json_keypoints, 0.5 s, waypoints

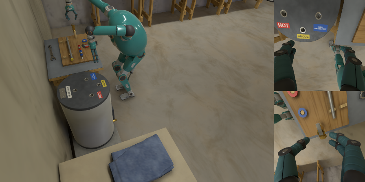R 490 -304 1035, 1 0 -100, 95 -30 0, 52, tips 0 -35 145, 12 34 146, -12 34 146. L 424 428 1029, 0 0 -100, 0 -100 0, 126, tips 0 75 145, 12 -74 147, -12 -74 147. Base. Camera 611 1774 2001, -28 -63 -73, -93 38 3
{"right": {"points": [489.4, -304.9, 1154.8, 455.8, -293.4, 1034.7, 524.3, -315.2, 1034.9], "thumb": [0.0, -35.3, 145.0], "index": [11.5, 33.8, 146.4], "middle": [-11.5, 33.5, 146.3]}, "left": {"points": [423.7, 428.1, 1149.2, 423.8, 355.0, 1029.3, 423.8, 501.1, 1029.2], "thumb": [0.0, 75.1, 145.4], "index": [11.5, -74.1, 146.5], "middle": [-11.5, -74.1, 146.5]}, "base": [0.0, 0.0, 0.000]}

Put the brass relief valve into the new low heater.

{"right": {"points": [492.6, -308.8, 1092.2, 459.1, -296.4, 972.1, 527.4, -320.1, 972.4], "thumb": [0.0, -35.6, 145.0], "index": [11.5, 34.0, 146.4], "middle": [-11.5, 33.7, 146.2]}, "left": {"points": [423.7, 427.8, 1149.4, 423.8, 354.8, 1029.4, 423.8, 500.9, 1029.4]}, "base": [0.1, 0.3, 0.000]}
